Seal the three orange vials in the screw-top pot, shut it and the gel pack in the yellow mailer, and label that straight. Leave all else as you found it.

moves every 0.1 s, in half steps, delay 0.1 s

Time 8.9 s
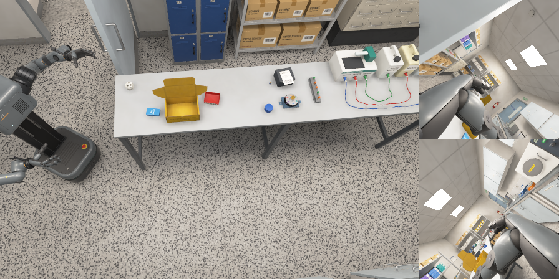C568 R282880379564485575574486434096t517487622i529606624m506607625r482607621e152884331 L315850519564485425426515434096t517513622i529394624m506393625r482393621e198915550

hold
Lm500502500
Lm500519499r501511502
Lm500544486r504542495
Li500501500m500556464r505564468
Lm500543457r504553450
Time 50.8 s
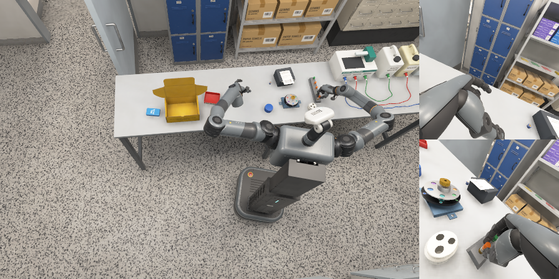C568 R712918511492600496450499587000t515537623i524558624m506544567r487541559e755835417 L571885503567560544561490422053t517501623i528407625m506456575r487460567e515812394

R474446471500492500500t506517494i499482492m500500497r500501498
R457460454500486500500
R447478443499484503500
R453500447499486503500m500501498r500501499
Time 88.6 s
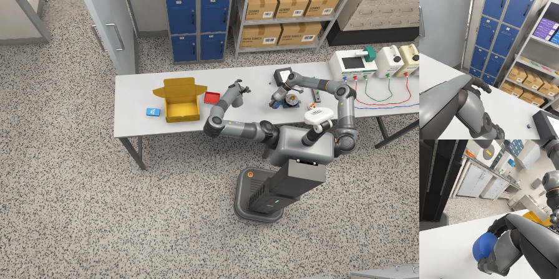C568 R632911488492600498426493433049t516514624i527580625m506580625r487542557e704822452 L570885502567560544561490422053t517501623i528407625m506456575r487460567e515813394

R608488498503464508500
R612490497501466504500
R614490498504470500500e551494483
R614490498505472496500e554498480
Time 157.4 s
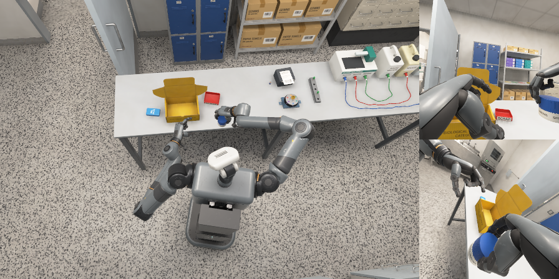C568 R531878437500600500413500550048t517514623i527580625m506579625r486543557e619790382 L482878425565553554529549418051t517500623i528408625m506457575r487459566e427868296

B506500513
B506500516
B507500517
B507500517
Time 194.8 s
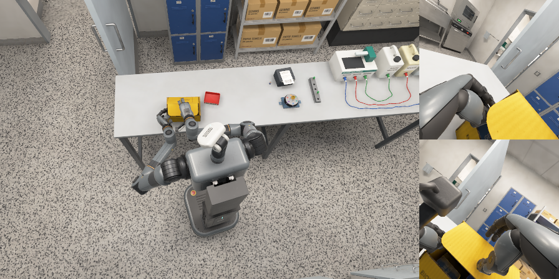C568 R467886460483581556477442578050t517512624i526579625m506579624r487541567e569880422 L443904465533530589594486470002t516466623i524448624m506447624r486458556e418881332

Lt500501500i500498500m500497500
Lt500502500i500497500m500497500
Rt499500500 Lt500505500i501492500m500493501r500501502
Lt501507500i501489500m500491501r500501505
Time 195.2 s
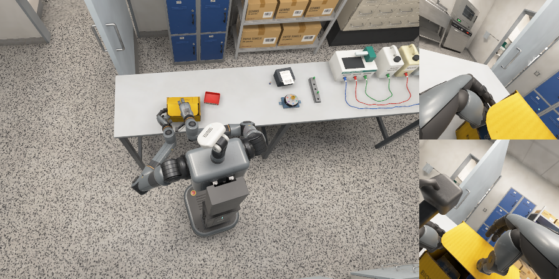C568 R467886459483581556477442578050t517512624i526579625m506579624r487541567e569880422 L443904465534530589594485469008t516468623i524444624m506443624r487458557e418880332

Rt499501500 Lt501505500r500500506
Lt501501500m500495500r500501505
L499500498m500498500r500501505
Rt499502499 L498498490r500501504e508504482
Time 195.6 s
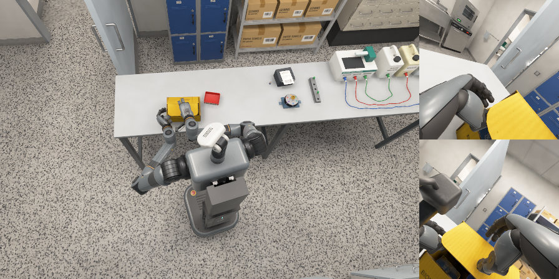C568 R467886460484581556477442578050t517513624i526579625m506579624r487541567e569880422 L443904464534530589594485469020t517472623i525435624m506435624r487459563e418880332

L494496477e519510465
L489494466r500500502e521508452
L485494459t500503500i500497500m500497500e519502446
L470492464498502501500t500509500i501491500m500491500e513496448
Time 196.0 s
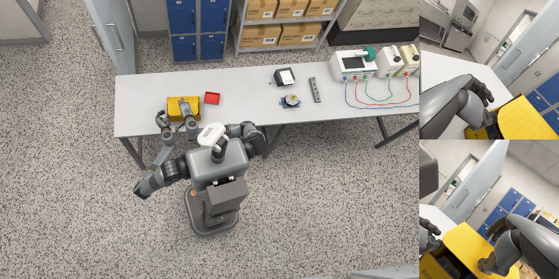C568 R468886460484581556477442578048t517514623i526579625m506579624r487541567e569880422 L441903459534530589594486470020t517472623i525435624m506435624r487460566e420882326

Rt500501501 L456490480498506501500t500514500i501486500m500486500e504492460
R499502503 L446484522498514505500t500512500i501488500m500488500e490492502
L441478565495520508500e474492544
L448474590493526511500m500497500e457482574
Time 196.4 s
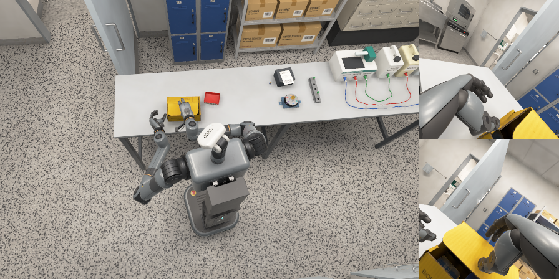C568 R468886459484581556477442578047t516515624i526579625m506579624r487541567e569880422 L429899461541533585591488461048t517485624i526421624m506421624r487460567e419880323

Rt500499500 L463474595492530514500e438458587
L480474590491532516500e430438592
L496474581491532516500e435428590
L507478572493532515500e446422584
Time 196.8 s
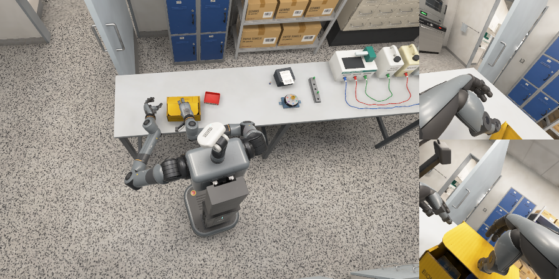C568 R467886460484581556477442578048t516515624i526579625m506579624r487541567e569880422 L426894480556542572580495441050t517486624i527420624m506420624r487460567e406869342

L517480564493532515500e455418581
L522482554491532516500e466418576
L526486546490532514500e476418573
Rt501500500 L529488543492532514500e484414572
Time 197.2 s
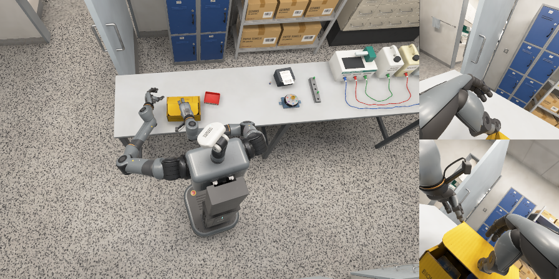C568 R467886460484581556477442578048t516514624i526579625m506579624r487541567e569880422 L431890490565551557566500425050t517486624i527420624m506420624r487460567e400856354

L529490538493532515500
L530494536493532515500
L533500532493532515500
L540506534493532515500
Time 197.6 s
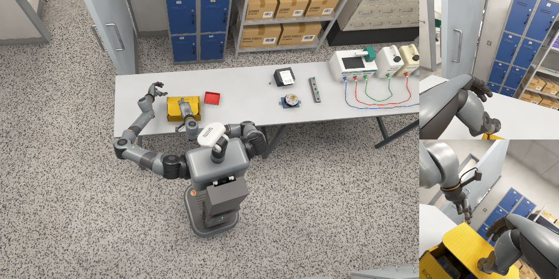C568 R468886460484581556477442578048t517514624i526579625m506579624r487541567e569880422 L440890498571562535542503409050t517486624i527420624m506420624r487460567e400834374

L547514534493532515500
L557524534493532515500
L568534535493532515500e563484577
L574540532495530515500
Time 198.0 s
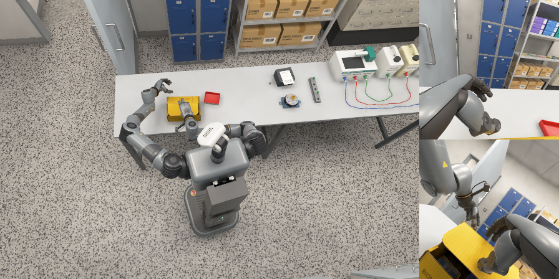C568 R468886460484581556477442578048t517515624i526579625m506579624r487541567e569880422 L451894504570570517522503402050t517486624i527420624m506420624r487460567e407826388

L574542528494526513500
L561538522497520510500
L541534513498512507500
L520532503499506503500
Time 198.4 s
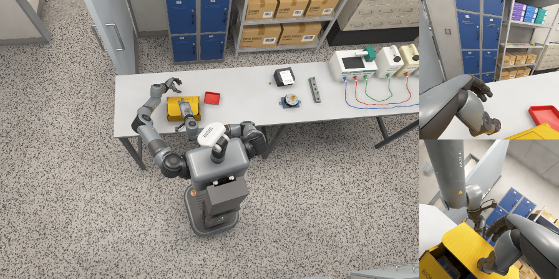C568 R468886460484581556477442578048t517514624i526579625m506579624r487541567e569880422 L466903508565576502503500400050t517486624i527420624m506420624r487460567e423829403

L507530495
L502520495500500500500
hold
hold
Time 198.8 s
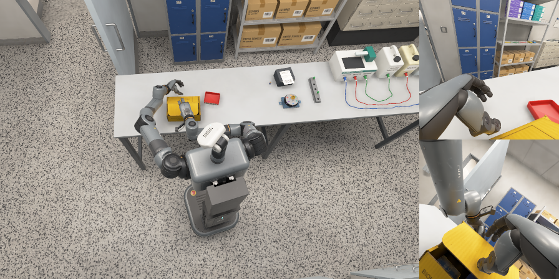C568 R467886460484581556477442578048t517514624i526579625m506579624r487541567e569880422 L467907508565576502502500400050t517486624i527420624m506420624r487460567e424832403

R501512508504502500500 L512504493500502500500
R499522513507504502500 L523508487
R499526520507502502500 L519506489500502500500
R498522522
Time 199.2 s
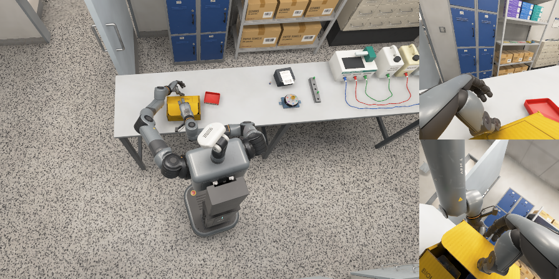C568 R467889462484579559479439576049t517513624i526579625m506579624r487541567e570881421 L470908506565576501501501400047t517483623i527420624m506420624r487460567e423832402

R499520526t500501500 Lt500504500
R500516528t500502500
R499518532t500503500 Lt500506500
R498512530t500506500i500498500m500498500r500500499
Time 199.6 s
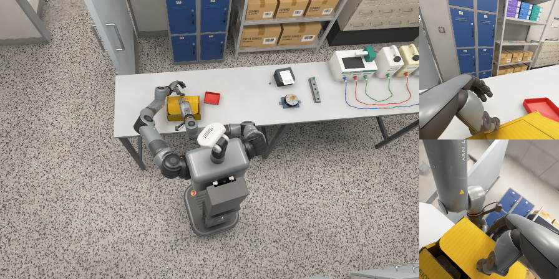C568 R467893467484579559479439576051t517512624i527580625m506579624r487541567e570880422 L470908506565576501501501400047t517483623i527420624m506420624r487460567e423832402

R499506522t500511499i500495500m500496500r500500497 Lt500507500
Rt501517498i499493499m500493499
Rt501513498m500495499r500500497 Lt499507501
Rt500505500i500496500m500498500r500500497 Lt499507501
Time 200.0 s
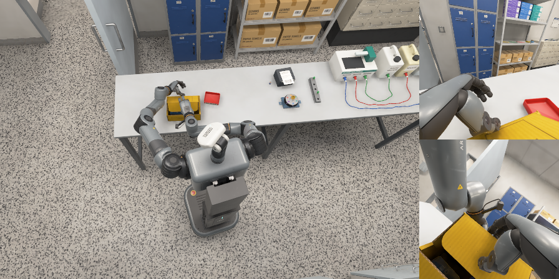C568 R467893470484579559479439576038t518521623i526577624m506575624r487541564e570880422 L470908506565576501501501400048t517485623i527420624m506420624r487460567e423832402

Ri500496500r500500497 Lt499507501
Rt499499500i500497500r500500497 Lt499507500
Rt499499500i500498500r500501498 Lt499508500
Rt499498500i500499500m500501500
